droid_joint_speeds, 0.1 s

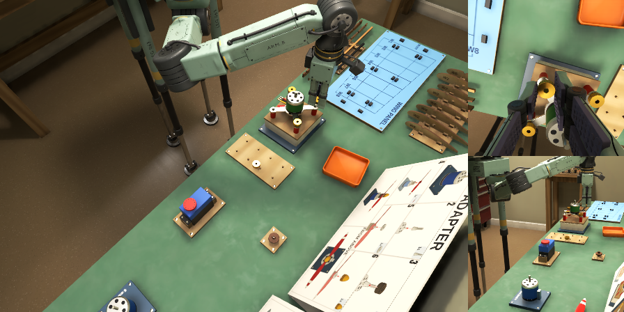R joints 37 107 -72 94 108 -106 -147, 708 107 987, 1 0 -100, 49 -87 1, 20. Torso joints 591. Camera 1095 -364 1648, -47 24 -85, 56 83 -8

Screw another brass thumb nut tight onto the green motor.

[0.02, -0.06, 0.01, 0.10, -0.01, 0.00, -0.07, 0.87, 0.000]
